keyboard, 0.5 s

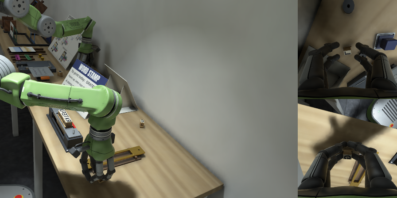R -64 558 583, 0 100 0, -74 0 67, 0, tips 18 -7 146, 18 7 146, -18 18 146, -18 -19 147. L -298 545 1460, 0 100 0, -34 0 -94, 39, tips 18 28 146, 18 -28 147, -18 -28 147, -18 28 147. Base. Camera 600, 8 43 90, 98 -18 0

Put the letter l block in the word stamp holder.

R> a42 r51 w66 q26 L> f22 q1 x12 thumb 0 -4 0 index 0 4 0 middle 0 4 0 ring 0 -3 0
